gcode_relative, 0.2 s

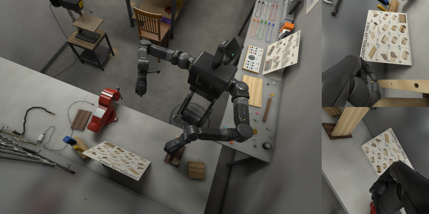R 396 -332 332, 10 -14 -98, 82 58 0, 0, tips 21 44 80, 18 47 124, 6 44 74, -10 40 66, -23 39 60. L 618 62 288, 36 19 -91, -68 73 -12, 0, tips 17 -38 105, 19 -54 109, 6 -45 63, -10 -43 56, -22 -42 51. Base. Camera 785 110 1380, -33 -24 -91, -57 82 -1

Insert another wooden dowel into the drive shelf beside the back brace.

T1 G91 G1 X0.9 Y0.0 Z-0.3
T2 G91 G1 X0.8 Y-0.9 Z8.4
